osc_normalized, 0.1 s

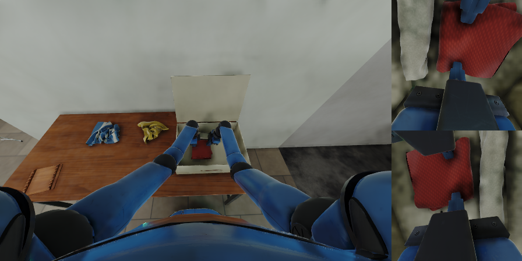R 594 -118 39, 1 37 -93, 100 0 1, 0. L 594 -11 36, 1 -4 -100, -100 1 -1, 0. Base. Camera 103 -3 873, 60 -2 -80, -4 -100 0

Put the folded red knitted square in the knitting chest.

[0.021, -0.002, 0.001, -0.010, -0.022, 0.000, 1.00, 0.022, 0.004, 0.001, -0.002, -0.022, 0.000, 1.00, 0.000, 0.000, 0.000]
